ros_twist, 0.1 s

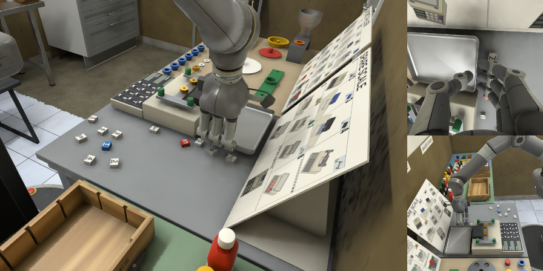R 649 323 49, -1 19 -98, 7 -98 -19, 8, tips 0 -17 175, 30 15 177, 0 15 177, -30 15 177. Camera 847 -178 470, -35 69 -63, 86 50 7

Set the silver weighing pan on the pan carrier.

twist: {linear: {x: -0.004, y: 0.000, z: -0.046}, angular: {x: 0.00, y: 0.00, z: 0.00}}
gripper: {position: 0.012}
thumb: {thumb_x: 0.000, thumb_y: 0.000, thumb_z: 0.000}
index: {index_x: 0.000, index_y: 0.000, index_z: 0.000}
middle: {middle_x: 0.000, middle_y: 0.000, middle_z: 0.000}
ring: {ring_x: 0.000, ring_y: 0.000, ring_z: 0.000}
